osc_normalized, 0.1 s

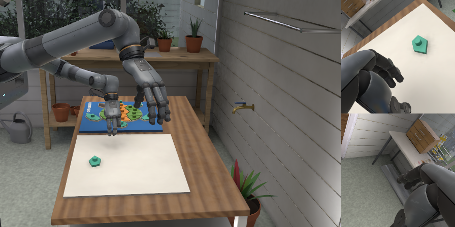R 740 -431 1230, 0 0 -100, 69 -72 0, 96, tips 17 -13 122, 29 106 123, 6 107 125, -18 107 121. L 470 200 886, 0 0 -100, -42 91 0, 39, tips 17 -19 123, 26 -74 124, 6 -74 124, -13 -40 66. Base. Camera 870 -1325 1560, -8 93 -35, 99 10 4

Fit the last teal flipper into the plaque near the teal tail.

[0.000, 0.000, 0.000, 0.000, 0.000, 0.000, -1.00, 0.000, 0.000, 0.000, 0.000, 0.000, 0.000, 0.000, 0.000, 0.000, 0.000, 0.000, 0.000, -0.003, -0.137, 0.000, 0.002, -0.003, 0.012, 0.20, 0.000, 0.000, 0.000, 0.000, 0.000, 0.000, 0.000, 0.000, 0.000, 0.000, 0.000, 0.000, 0.000, 0.000, 0.000]
